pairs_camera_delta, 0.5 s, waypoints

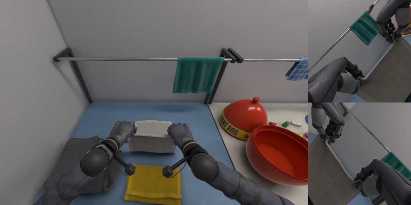R 80 143 590, -6 25 97, -36 -91 21, 0, tips 16 42 123, 22 53 126, 5 51 125, -13 47 122, -27 49 109. L -97 137 592, 9 26 96, -41 89 -20, 0, tips 14 -45 122, 21 -55 125, 5 -53 124, -12 -49 121, -28 -50 109. Base. Head 0 42. Camera 1493, 0 -74 -67

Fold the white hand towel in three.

R: position x=+0 y=+48 z=+0 rotation rx=-5.7 ry=+0.5 rz=-0.5 thumb thumb_x=+3 thumb_y=+31 thumb_z=-17 index index_x=-3 index_y=-19 index_z=-9 middle middle_x=+0 middle_y=-9 middle_z=-6 | L: position x=-1 y=+47 z=-1 rotation rx=-5.3 ry=-0.7 rz=+0.8 grip=+1 thumb thumb_x=+6 thumb_y=-27 thumb_z=-15 index index_x=-1 index_y=+18 index_z=-9 middle middle_x=+0 middle_y=+8 middle_z=-4 ring ring_x=+0 ring_y=+0 ring_z=+0 little little_x=+0 little_y=+0 little_z=+0 | base forward=+0 left=+0 turn_left=+0.0
